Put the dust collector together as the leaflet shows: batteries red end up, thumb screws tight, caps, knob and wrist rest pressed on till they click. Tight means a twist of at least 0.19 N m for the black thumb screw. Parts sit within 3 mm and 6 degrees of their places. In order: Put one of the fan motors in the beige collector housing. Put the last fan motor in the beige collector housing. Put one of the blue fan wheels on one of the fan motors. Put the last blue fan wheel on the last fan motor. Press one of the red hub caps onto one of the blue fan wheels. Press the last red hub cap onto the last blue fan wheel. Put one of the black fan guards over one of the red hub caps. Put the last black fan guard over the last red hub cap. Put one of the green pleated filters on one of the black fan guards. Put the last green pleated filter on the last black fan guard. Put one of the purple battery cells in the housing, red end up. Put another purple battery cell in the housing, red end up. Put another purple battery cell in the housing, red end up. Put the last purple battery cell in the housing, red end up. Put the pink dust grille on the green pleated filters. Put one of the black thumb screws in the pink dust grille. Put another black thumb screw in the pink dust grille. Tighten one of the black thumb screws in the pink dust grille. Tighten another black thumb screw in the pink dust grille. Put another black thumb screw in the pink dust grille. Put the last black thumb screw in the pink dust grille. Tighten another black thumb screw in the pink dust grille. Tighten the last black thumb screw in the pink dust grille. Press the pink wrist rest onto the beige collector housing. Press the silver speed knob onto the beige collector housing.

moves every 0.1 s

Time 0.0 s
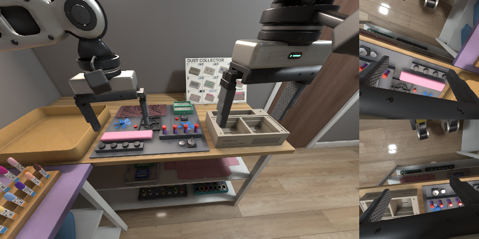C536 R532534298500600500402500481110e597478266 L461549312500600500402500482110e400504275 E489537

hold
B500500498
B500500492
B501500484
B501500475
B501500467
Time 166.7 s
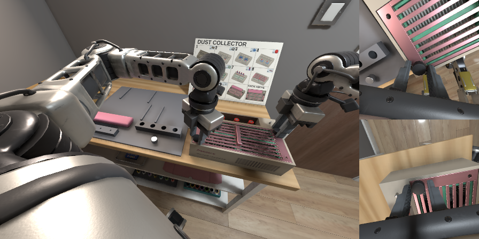C543 R582579319500600500489500401031e599526249 L512579312500600500564500423031e446529340 E537544

R500500500500443500500 L500500500500443500500
R500500500500443500500e500502500 L500500500500443500500e500497500
R500500500500443500500 L500500500500443500500
R500500500500443500500 L500500500500443500500
R500500500500443500500 L500500500500443500500
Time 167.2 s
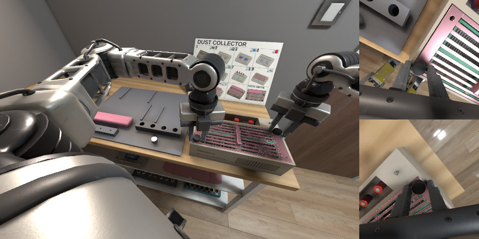C543 R582579319500600500580500440031e599526249 L512579312500600500599500517031e446529340 E537544

R500500500500443500500 L500500500500443500500e501497499
R500500500500443500500 L500500500500443500500
R500500500500443500500 L500500500500443500500
R500499500500443500500 L500500500500443500500
R500500500499443500500 L500500500500443500500e501498500
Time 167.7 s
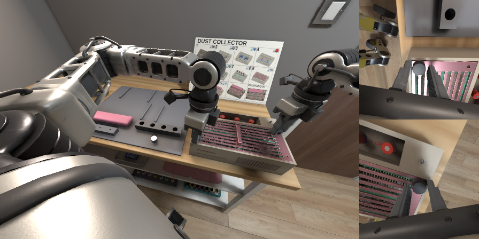C543 R582578319500600500592500539031e599526249 L512578312500600500535500594031e446527340 E537544

R501500500499443500500 L500500500500443500500
R500501500500443501500 L500500500500443500500
R500501500500443501500 L500501500500443500500e500499500
R500500500500443500500 L500500500500443499500
R500499500500443500500 L500500500500443499500
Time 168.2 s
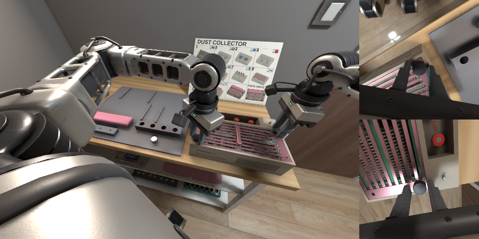C543 R582579319500600500512500599031e599527249 L512579312500600500436500577031e446527340 E537544

R500500500500443500500 L500500500500443500500e500496500
R500500500500443500500 L500500500499443500500
R500500500500443500500 L500499500500443500500
R500500500500443500500 L500500500500443500500
R500500500500443500500 L501500500500443500500
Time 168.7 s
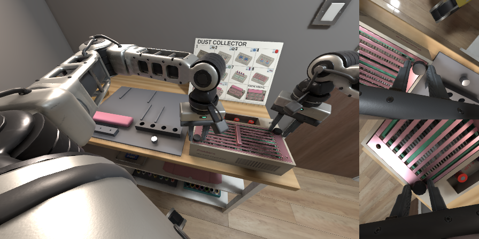C543 R582579319500600501420500560031e599527249 L512579312500600500401500484031e446527340 E537544

R500500500500443500500 L500500500500443500500e499496500
R500500500500447500500 L500500500500447500500
R500500500499466500500 L500500500500466499500
R500500501499487500500
R500500501500498500500 L499500500500498500500
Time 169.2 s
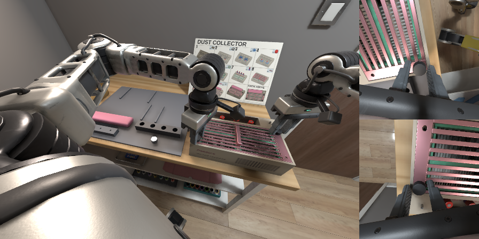C543 R582579319500600500400500492031e599527249 L512579312500600500436500423031e446526340 E537544

R500500500
hold
R500500500500504500486 L500500500500504500486
R500500500500523500500 L500500500500524500500
R500500500500544500500 L501500500500545500500
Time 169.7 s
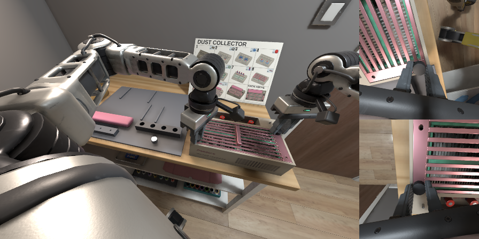C543 R582579319500600500400500506023e599527249 L512579312500600500426500432023e446526340 E537544

R500500500500555500500 L501500500500555500500
R500500500500557500492 L501500500500556500492e501500500
R500500500500557500500 L501500500500557500500
R500500500500557500500 L500500500500557500500
R500500499500557500500 L500500500500557500500
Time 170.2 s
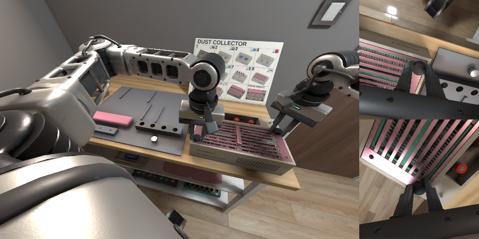C543 R582579319500600500453500588023e599527249 L512579312500600500404500527023e446527340 E537544

R501500499500557500500 L500500500500557500500e500500500
R501500499500557500500 L501500500500557500500
R501500499500558500500 L500500500500557500500
R501500499500558500500 L500500500500557500500
R500500499500557499500 L500500500500557500500e499500500
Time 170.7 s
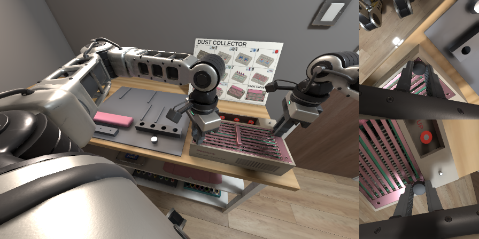C543 R582579319500600500553500585023e599527249 L512579312500600500475500597023e446528340 E537544

R500500499500557499500e500498500 L500500500500557500500
R500500499500557500500 L500500500500557500500
R500500498500557500500 L500500500500558500500
R500500498500557500500 L501500500500558500500
R500500498499557500500 L500500500500557500500
